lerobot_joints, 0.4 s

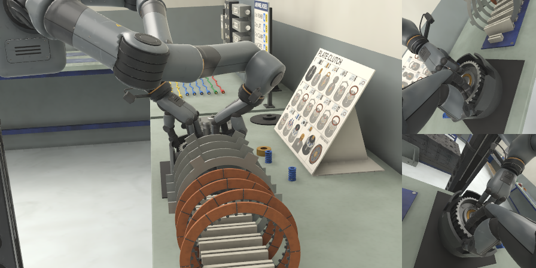R joints 40 56 -46 91 99 -94 -104, 494 -253 79, 6 -4 -100, -75 66 -7, 19, tips 17 28 123, 25 64 125, 6 62 124, -13 41 61. L joints 90 13 -98 94 -132 60 -108, 396 -161 80, 7 18 -98, -75 66 7, 19, tips 16 -30 123, 25 -65 125, 6 -65 124, -13 -41 61. Torso joints 734. Base. Camera 66 -1380 493, 29 91 -29, 95 -31 -4
{"right_j1.pos": 39.6, "right_j2.pos": 56.2, "right_j3.pos": -46.1, "right_j4.pos": 91.1, "right_j5.pos": 99.1, "right_j6.pos": -93.5, "right_j7.pos": -103.7, "right_grip.pos": 20, "right_thumb_x.pos": 16.9, "right_thumb_y.pos": 28.0, "right_thumb_z.pos": 123.1, "right_index_x.pos": 25.1, "right_index_y.pos": 64.5, "right_index_z.pos": 124.8, "right_middle_x.pos": 5.6, "right_middle_y.pos": 62.4, "right_middle_z.pos": 124.0, "right_ring_x.pos": -13.3, "right_ring_y.pos": 41.3, "right_ring_z.pos": 60.6, "left_j1.pos": 90.1, "left_j2.pos": 13.3, "left_j3.pos": -97.6, "left_j4.pos": 94.1, "left_j5.pos": -131.8, "left_j6.pos": 60.3, "left_j7.pos": -108.2, "left_grip.pos": 19, "left_thumb_x.pos": 16.3, "left_thumb_y.pos": -29.7, "left_thumb_z.pos": 123.2, "left_index_x.pos": 25.1, "left_index_y.pos": -64.8, "left_index_z.pos": 124.8, "left_middle_x.pos": 5.6, "left_middle_y.pos": -65.0, "left_middle_z.pos": 124.5, "left_ring_x.pos": -13.3, "left_ring_y.pos": -41.4, "left_ring_z.pos": 60.6, "t1.pos": 734.2, "forward.pos": 0.0, "left.pos": 0.0, "turn_left.pos": 0.0}

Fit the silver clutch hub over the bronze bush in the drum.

{"right_j1.pos": 40.1, "right_j2.pos": 58.2, "right_j3.pos": -44.4, "right_j4.pos": 93.9, "right_j5.pos": 100.9, "right_j6.pos": -94.9, "right_j7.pos": -101.2, "right_grip.pos": 22, "right_thumb_x.pos": 16.8, "right_thumb_y.pos": 28.6, "right_thumb_z.pos": 123.5, "right_index_x.pos": 24.7, "right_index_y.pos": 64.9, "right_index_z.pos": 124.8, "right_middle_x.pos": 5.6, "right_middle_y.pos": 67.5, "right_middle_z.pos": 124.6, "right_ring_x.pos": -13.2, "right_ring_y.pos": 40.2, "right_ring_z.pos": 66.7, "left_j1.pos": 92.3, "left_j2.pos": 15.1, "left_j3.pos": -96.0, "left_j4.pos": 96.6, "left_j5.pos": -129.4, "left_j6.pos": 61.6, "left_j7.pos": -108.7, "left_grip.pos": 22, "left_thumb_x.pos": 17.4, "left_thumb_y.pos": -26.5, "left_thumb_z.pos": 124.0, "left_index_x.pos": 24.9, "left_index_y.pos": -64.1, "left_index_z.pos": 124.7, "left_middle_x.pos": 5.6, "left_middle_y.pos": -64.9, "left_middle_z.pos": 125.0, "left_ring_x.pos": -13.2, "left_ring_y.pos": -40.4, "left_ring_z.pos": 66.6, "t1.pos": 734.2, "forward.pos": 0.0, "left.pos": 0.0, "turn_left.pos": 0.0}
